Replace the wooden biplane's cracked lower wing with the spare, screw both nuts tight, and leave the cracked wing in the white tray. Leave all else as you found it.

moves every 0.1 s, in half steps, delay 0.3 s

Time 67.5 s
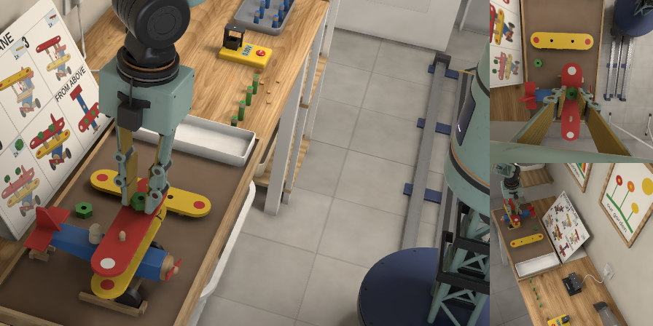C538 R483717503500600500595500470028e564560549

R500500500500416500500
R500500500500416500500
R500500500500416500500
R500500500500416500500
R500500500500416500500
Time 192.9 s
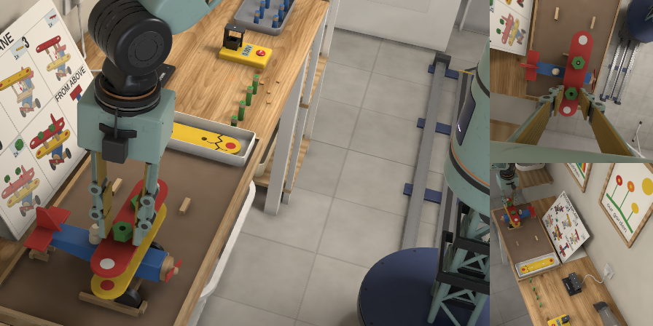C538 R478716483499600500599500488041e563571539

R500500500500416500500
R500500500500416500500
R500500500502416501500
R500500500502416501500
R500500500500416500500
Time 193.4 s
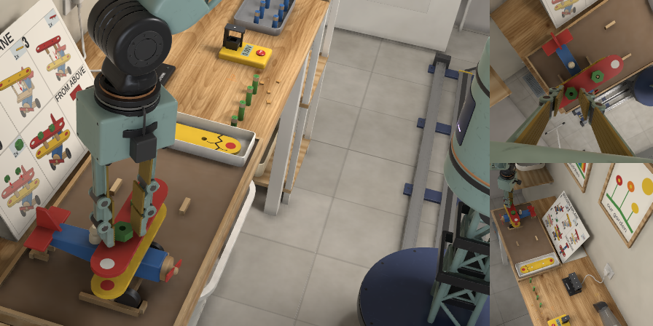C538 R478716483500600499579500561041e563571539

R499500502500416500500
R500500500500416500500
R501500498500416500500
R500500500500416500500
R500500500500416500500
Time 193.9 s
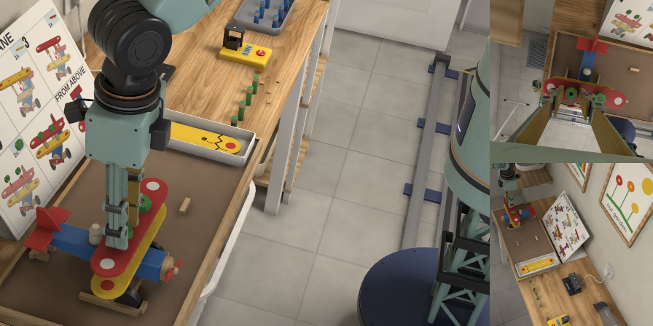C538 R478716483500600500513500599041e563571539

R500500500500416500500
R500498500500416500500
R500498500500416500500
R500500500502416501500
R500500500502416501500
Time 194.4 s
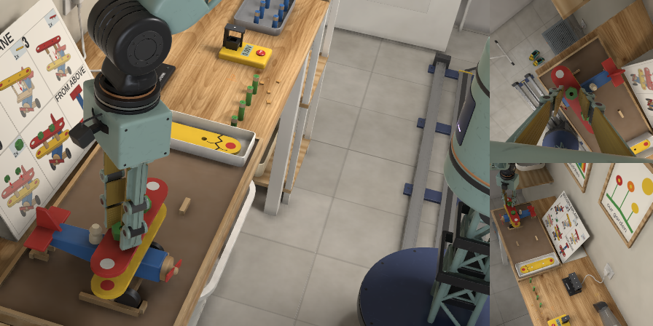C538 R478716483500600499440500580041e563571539

R500500500500416500500
R500500500500416500500
R500500500500416500500
R500500500500416500500
R499500502500416500500
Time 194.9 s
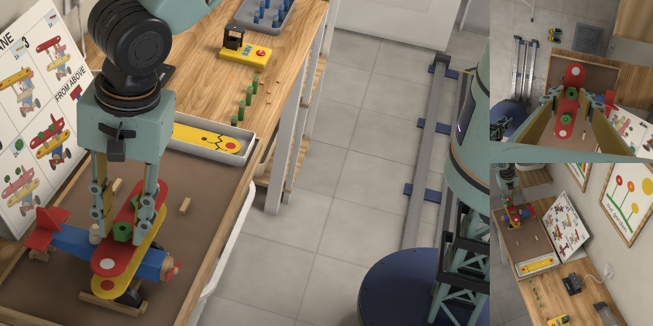C538 R478716483500600500401500514041e563571539

R500500500500416500500
R501500498500416500500
R500500500500416500500
R500500500500416500500
R500500500500416500482
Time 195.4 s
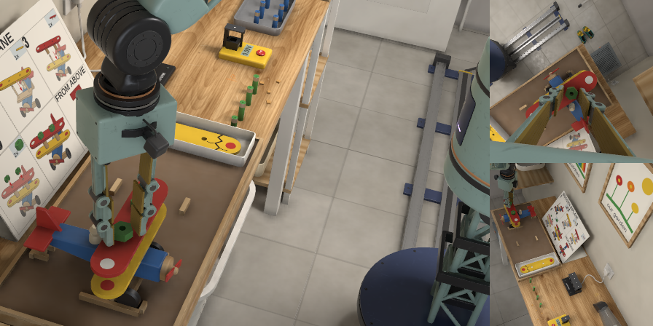C538 R478716483500600500419500441041e563571539

R500498500500438500500
R500500500500472500500
R500500500500494500500
hold
R500500500500522500493
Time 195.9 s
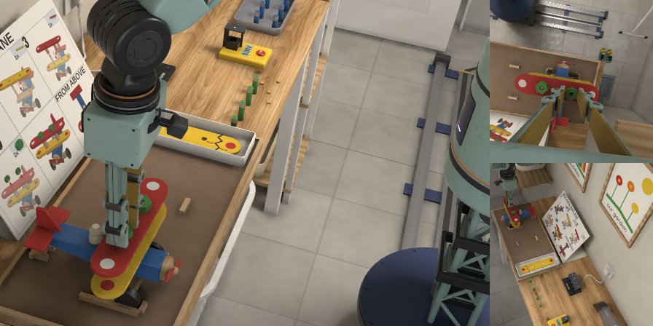C538 R478716483500600500479500402029e563571539

R500500500500556500504
R500502500500578500500
R500502500500584500500
R500502500500584500500
R500502500500584500500
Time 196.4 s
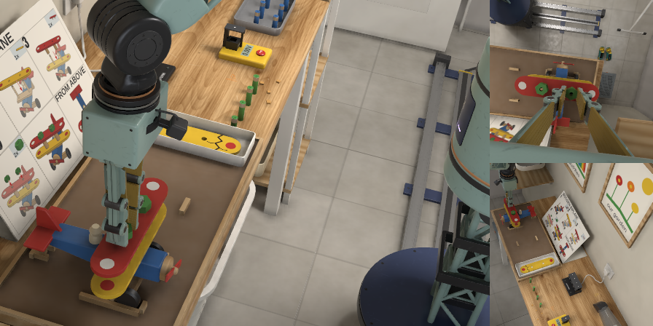C538 R478716483500600500464500407028e563571539

R500502500500584500500
R500502500500584500500
R500502500500584500500
R500502500500586500500
R502502501500586500500
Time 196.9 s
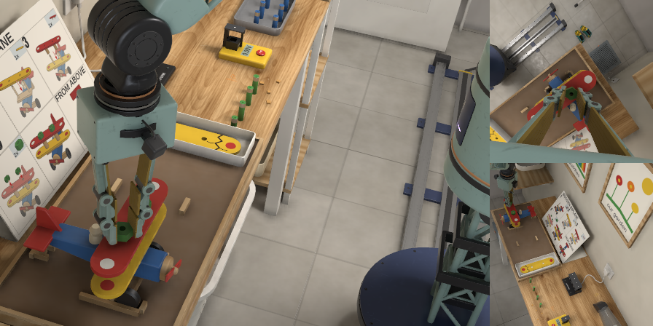C538 R478716483500600500409500459028e563571539

R502502501500584500500
R500502500498584499500
R500502500498584499500
R500502500500584500500
R502502501500584500500
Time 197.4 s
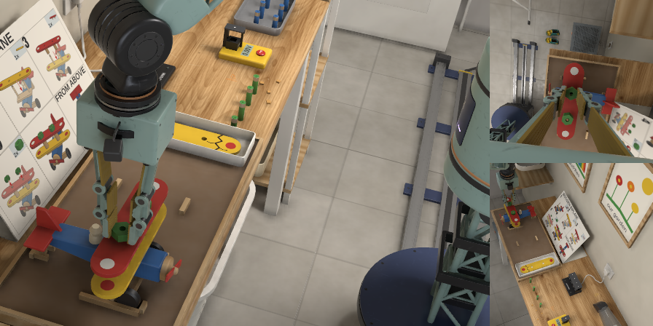C538 R478716483499600500406499535028e563571539

R502502501498584499500
R500502500498584499500
R500502500500584500500
R500502500500584500500
R502502501498584499500
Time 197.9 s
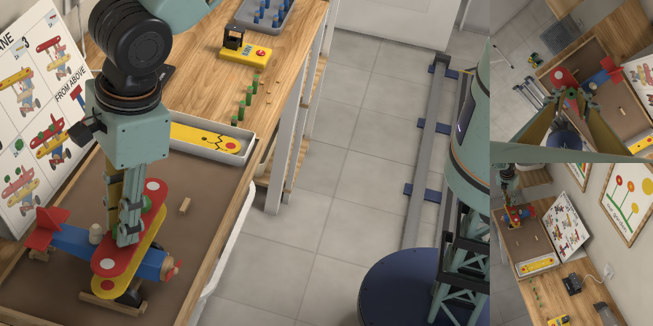C538 R478716483499600500458500591028e563571539

R500502500498584499500
R500502500500584500500
R500502500500584500500
R500502500500584500500
R500502500498586499500
